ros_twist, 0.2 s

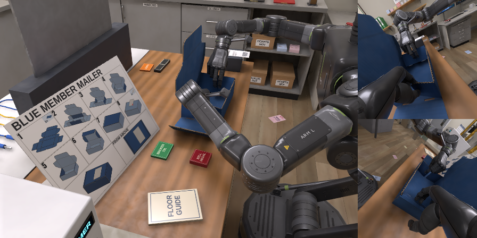R 463 -117 58, 0 -3 -100, 5 100 -3, 52, tips 15 13 124, 24 80 125, 6 81 125, -10 40 66, -21 39 59. L 464 108 44, -17 -26 -95, -21 95 -22, 0, tips 10 -46 123, 16 -56 126, 7 -45 62, -11 -42 56, -22 -42 51. Base. Camera 300 948 637, 25 -77 -59, -95 -31 0

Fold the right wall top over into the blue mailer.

right_twist: {linear: {x: -0.001, y: -0.004, z: -0.003}, angular: {x: 0.00, y: 0.00, z: 0.00}}
right_gripper: {position: 0.052}
right_thumb: {thumb_x: 0.000, thumb_y: 0.000, thumb_z: 0.000}
right_index: {index_x: 0.000, index_y: 0.002, index_z: 0.005}
right_middle: {middle_x: 0.000, middle_y: 0.000, middle_z: 0.000}
right_ring: {ring_x: 0.000, ring_y: 0.000, ring_z: 0.000}
right_little: {little_x: 0.000, little_y: 0.000, little_z: 0.000}
left_twist: {linear: {x: -0.002, y: 0.002, z: 0.001}, angular: {x: 0.00, y: 0.00, z: 0.00}}
left_gripper: {position: 0.000}
left_thumb: {thumb_x: 0.000, thumb_y: 0.000, thumb_z: 0.000}
left_index: {index_x: 0.000, index_y: 0.000, index_z: 0.000}
left_middle: {middle_x: 0.000, middle_y: 0.000, middle_z: 0.000}
left_ring: {ring_x: 0.000, ring_y: 0.000, ring_z: 0.000}
left_little: {little_x: 0.000, little_y: 0.000, little_z: 0.000}
cmd_vel: {linear: {x: 0.000, y: 0.000}, angular: {z: 0.00}}
